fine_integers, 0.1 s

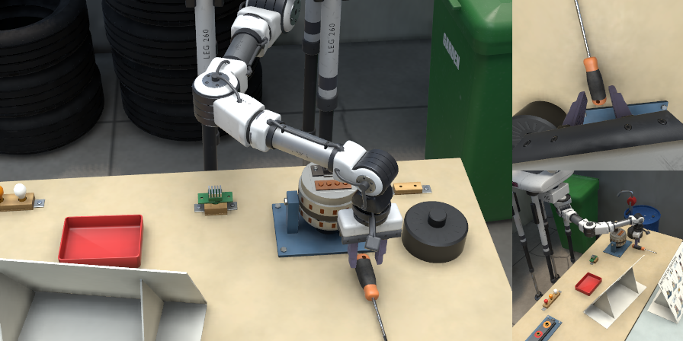R 819 128 59, 0 1 -100, 9 -100 -1, 41. Base. Camera 1876 -158 1261, -74 5 -67, 8 100 0
81950,12802,5884,-31256,-1406,-24,4069,0,0,0

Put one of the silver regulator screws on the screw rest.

81650,12776,9584,-31279,-724,-28,1960,-12,10,0
